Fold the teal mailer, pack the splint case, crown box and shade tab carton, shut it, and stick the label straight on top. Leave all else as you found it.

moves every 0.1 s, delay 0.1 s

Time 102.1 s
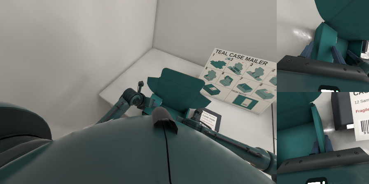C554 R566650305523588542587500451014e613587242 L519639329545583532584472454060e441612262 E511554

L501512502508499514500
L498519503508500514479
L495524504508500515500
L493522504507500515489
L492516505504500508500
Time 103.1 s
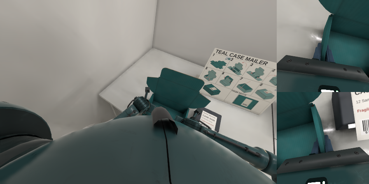C554 R565650305523588542587500451014e613587242 L516649331524587544588500452012e443612262 E511554

hold
L499502501500500500497
L500510501
L500517501
L500518500
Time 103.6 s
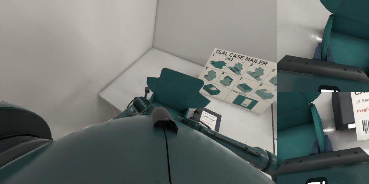C554 R565650306523587542587500451013e613587242 L515650332524586545588500453011e443612262 E511554

L500517500
hold
L500514500500501500525
hold
hold
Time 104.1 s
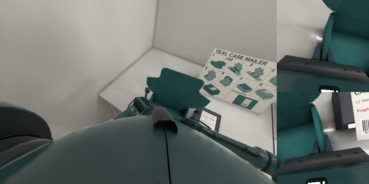C554 R565650306523587542587500451013e613587242 L515651331523587543588500452025e444612263 E511554

L500513501
hold
hold
R502506501501500498522 L500511502
R503500500 L500504502
R504494500502499499500 L500496502
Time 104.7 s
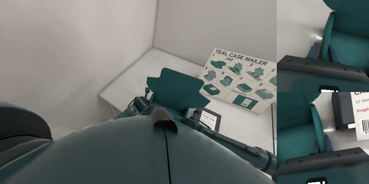C554 R565650306524588542587500451020e613587242 L515651331523588542588500452036e444612263 E511554

R504494501502499499500 L501495502
L501498501
hold
hold
hold
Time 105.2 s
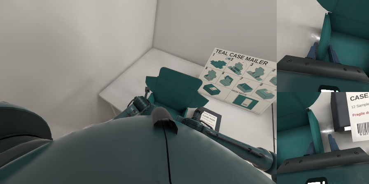C554 R566648305524587544588500452035e614586241 L515649331524587544588500452036e443612262 E511554

hold
hold
hold
R500500499
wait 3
L500500500500500500473
hold
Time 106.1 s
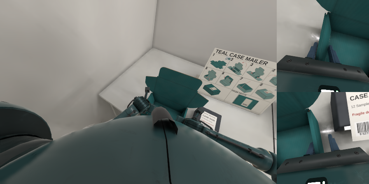C554 R566648305524587544588500452036e614586241 L515649331524587544588500452036e443612262 E511554

hold
hold
hold
hold
hold
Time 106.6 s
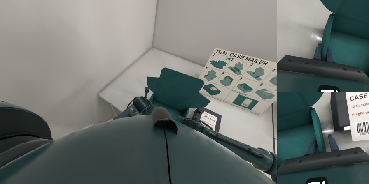C554 R566648305524587544588500452035e614586241 L515649331524587544588500452010e443612262 E511554

hold
hold
hold
hold
hold
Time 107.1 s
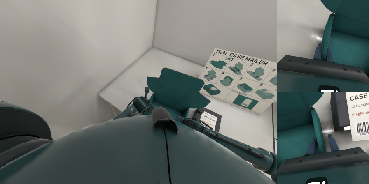C554 R566648305524587544588500452035e614586241 L515649331524587544588500452010e443612262 E511554

L501510502
L502517503
L500518501
hold
hold
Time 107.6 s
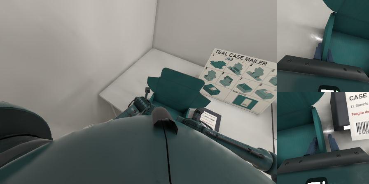C554 R566648305524587544588500452035e614586241 L516651332524587544588500452010e444612263 E511554

L500514501
hold
hold
L500513501501500500526
hold
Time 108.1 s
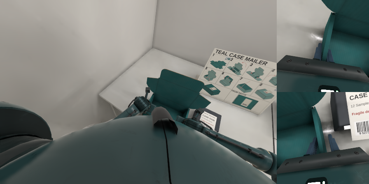C554 R566648305524587544588500452035e614586241 L516651332523587543588500452010e444612263 E511554

hold
hold
hold
hold
L500511502
L500503502
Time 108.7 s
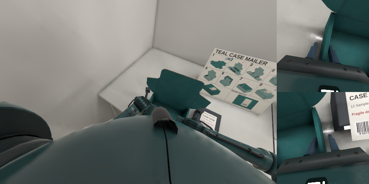C554 R566648305524587544588500452035e614586241 L516651332524587542588500452036e444612263 E511554

L500495502
L500494502502500499500
L500496501
hold
hold
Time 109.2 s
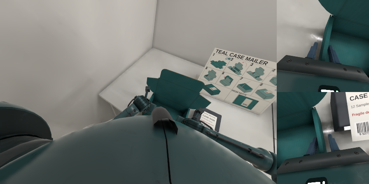C554 R566648305524587544588500452035e614586241 L516649332524587543588500452036e444612263 E511554

hold
hold
hold
L500500499
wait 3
R498477497495500503510 L498477497495500503509
R497454494490501506540e512483511 L496453496491501505529
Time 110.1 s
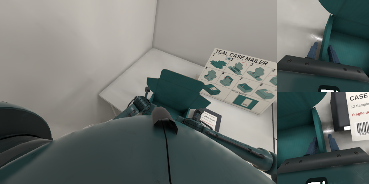C554 R566648305524587543588500452035e615585241 L515649331523587543588500452036e444611263 E511554

R499441492488501507540 L493443503491507504500
R504445487488501507539 L489451515493513501500
R514458477489502507500 L483463532498520496500
R525475466489504506500 L479474544503525491500
R530499457489504506500 L477480549506528489500
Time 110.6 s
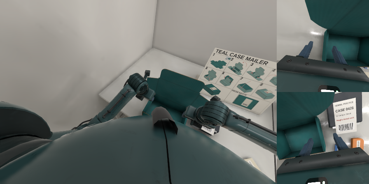C554 R569622297514596525586501449077e625571239 L510625339531591529575495434065e441606279 E511554

R530516454490504506500 L476480550506528488500
R530525453490504506500 L476480549506528487500
R530526453491504506500 L479482548506529487500
R529526453491503506500 L493491542507530487500
R527524456491503505500 L508500535507530487500
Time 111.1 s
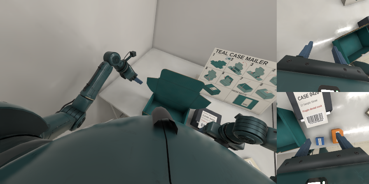C554 R583630276505600508583500444084e632552223 L499616362558580516536492407065e431597293 E511554

R518516471494502504500 L524510523506527488500
R508506489 L533516515506523490500
L535519508505519492500
L522513503503512495500
hold
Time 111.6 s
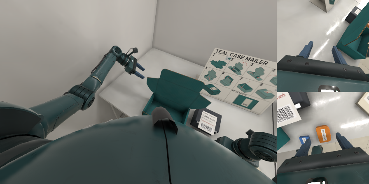C554 R591636263500600500581500442084e633540218 L511621375576564491489499401065e446583309 E511554

hold
hold
hold
L501500500
R500499500e500502499 L500499500e499508500
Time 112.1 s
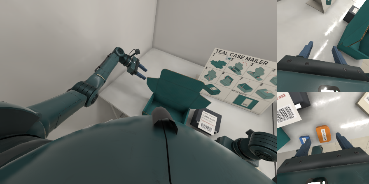C554 R591636263500600500581500442084e633541218 L511622374576564490487500401065e446583309 E511554

Re500503498 Le498514500
Re500504497 Le497517501
Re500504497 Le498515501
R500501500e500504497 L500500500e498513502
Re500503498 Le498510501
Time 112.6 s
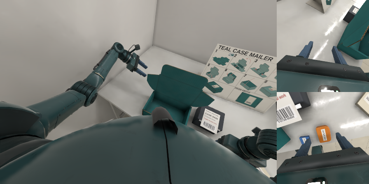C554 R591628263500600500581500441084e633534216 L511614375576564490487500401065e445583309 E511554

L500501500
hold
hold
hold
hold
R499500501 L499500501 B500500499
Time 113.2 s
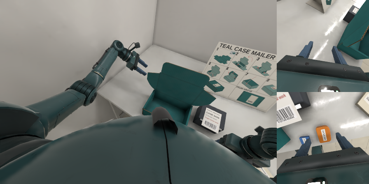C554 R591627263500600500581500441084e633533216 L511613375576564490487500401065e444583310 E511554

R497500504 L495500502500499500500 B499499497
R496500507500499500500 L491500503 B498497494
R495501509500498500500 L488500504500498500500 B497496492
R493501511500497500500 L485500505500498500500 B496495489
R491500514500497500500 L481500506500497500500 B495495487
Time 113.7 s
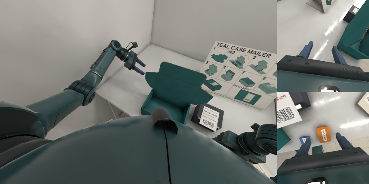C554 R589627267500600500583500444084e634539218 L506612376576564492490500401065e442583309 E511554

R490499517500497500500 L478500507500497500500 B494494485
R488500518500497500500 L476500508500496500500 B494493483
R487501520500496500500 L473500509500496500500 B494492481
R486500521500496500500 L471501509500496501500 B493491479
R484500522500496500500 L468500509500496500500 B492491478
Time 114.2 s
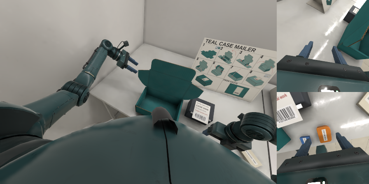C554 R582627277500600499586500449084e632553225 L493613380576564497496500400065e435582309 E511554

R483500522501495500500 L467500508500496500500 B492490477
R482500523501495500500 L466500508500495500500 B492490476
R481500524500495500500 L465501508500495500500 B491490476
R480500524500495500500 L465500507500495500500 B491490476
R480500523500495500500 L464500506500495500500 B491490475
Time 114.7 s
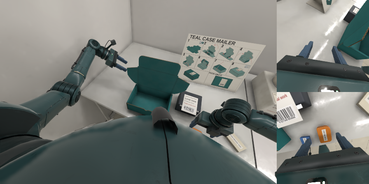C554 R573627289500600500590500457084e627568237 L475613384577564504505500400065e427581308 E511554

R481500522500496500500 L465500506500495500500 B492490475
R481500521500496500500 L466500505500495500500 B492490476
R481500520500495500500 L467500504500496500500 B492490478
R481500519500495500500 L468500504500496500500 B492491479
R482500518500496500500 L470500504500496500500 B493492480
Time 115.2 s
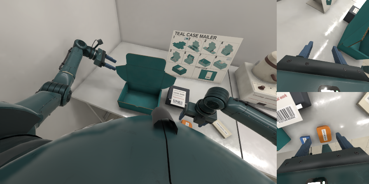C554 R563627300500600499593500464084e618577250 L457612387576564510513500401065e419580307 E511554

R483500516501497500500 L473500502500496500500 B493492481
R485500514501497500500 L475500502500497500500 B494493483
R487500512500497500500 L479500501500497500500 B495494485
R489500510500497500500 L482500501 B496495487
R490500508500498500500 L485501501500498500500 B496495490
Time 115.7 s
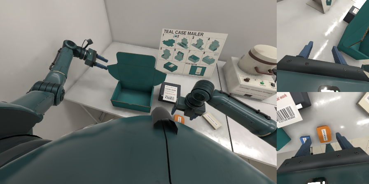C554 R555627307500600500595500469084e612580259 L445613388575564514519500402065e414578306 E511554

R493500506 L489500501 B497496492
R495500504500499500500 L492500500500499501500 B498498495
R498500503 B499499497
L498500500
L500500500
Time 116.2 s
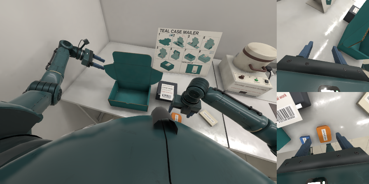C554 R553627309500600500596500471084e610581261 L442613388575565515520500402065e413577305 E511554

hold
hold
hold
R500502499
R500512492 L500500500
R500524486500501500500
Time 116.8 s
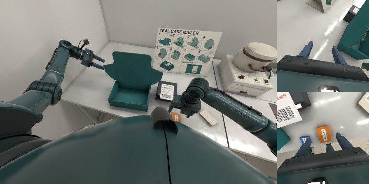C554 R553629308500600500596500471084e610582260 L442613388575565515520500402065e413577305 E511554

R500531488
R500532496
R499526500
R499518500
R500509499
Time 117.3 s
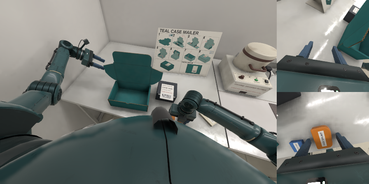C554 R553643305500600500595500470084e609586255 L442613388575565515520500402065e413577305 E511554

hold
hold
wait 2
R500499501
hold
R500499501
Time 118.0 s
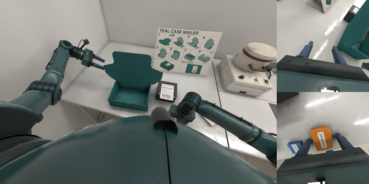C554 R553643305500600500595500470084e609586255 L442613388575565515520500402065e413577305 E511554

hold
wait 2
R500500500500500500460
R500500500500500500460
R500500500500500500460
R500500500500500500460
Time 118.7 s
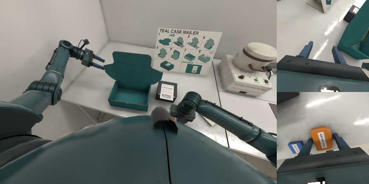C554 R553643305500600500595500470063e609586255 L442613388575565515520500402065e413577305 E511554

R500500500500500500460
R500500500500500500460
R500500500500500500490
R500500500500500500490
R499486500500500500490
R498460501
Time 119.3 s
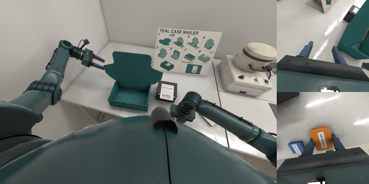C554 R553642305500600500595500470055e609585256 L442613388575565515520500402065e413577305 E511554

R489445506
R473449514500498500500e484492536
R458462523500497500500e474486552
R450474530499497500500e467480558
R449485535500497500500e458484552
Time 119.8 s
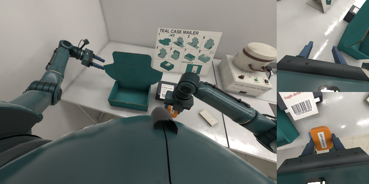C554 R541620312500600500596500472055e604581269 L442612388575565515520500402065e413577305 E511554

R449493540500496500500e452491542
R450498543500496500500e448493535
R451500544501497500500e446490530
R451500544501497501500
R451500544501496501500
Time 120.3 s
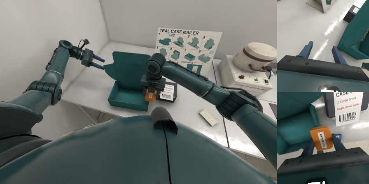C554 R515618333501600499598499478055e579574291 L442613388575565515520500402065e413577305 E511554

R462500534
R481501517
R496501505
hold
hold
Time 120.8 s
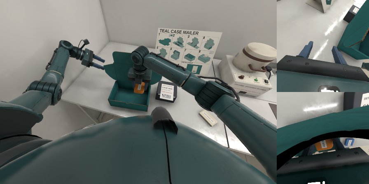C554 R502618344500600500598500481055e560569298 L442613388575565515520500402065e413577305 E511554

hold
R500521503500499500500
R501542505500498500500
R500554503
R500551501
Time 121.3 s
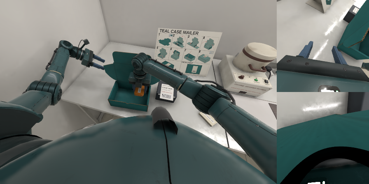C554 R502632345500600499598500482055e557574295 L442613388575565515520500402065e413577305 E511554

R500538499
R500522499500500500510
R500509500500500500509
hold
hold
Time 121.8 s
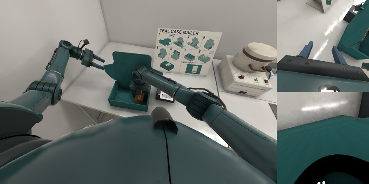C554 R502643345500600500598500483064e554577293 L442613388575565515520500402065e413577305 E511554

R500496500
R500476501e509491506
R500453501e513483511
R501441501e513479512
R503443498500501500509e513481509
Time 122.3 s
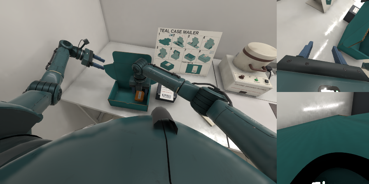C554 R502627346500600500598500483064e558571296 L442612388575565515520500402065e413577305 E511554

R517464485500503500500
R532487471499504500500
R542500463499505500500
R542501462499506500500
R541501462499506499500
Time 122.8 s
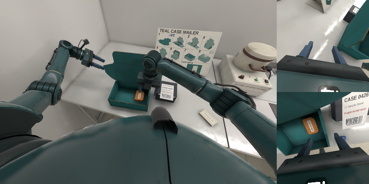C554 R517617332499600500597501476073e578575291 L442612388575565515520500402065e413577305 E511554

R541502462499506499500
R539505461499506500500e543507471
R532511461499507500500e538507469
R510524467499507500500
R489534476499507499500
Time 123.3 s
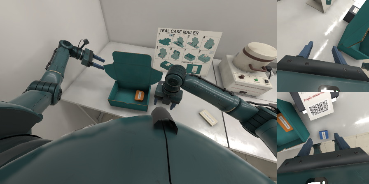C554 R533622313500600500594500465073e597580277 L442612388575565515520500402065e413577306 E511554

R485526487
R493510495500501500500
R500501499
hold
hold
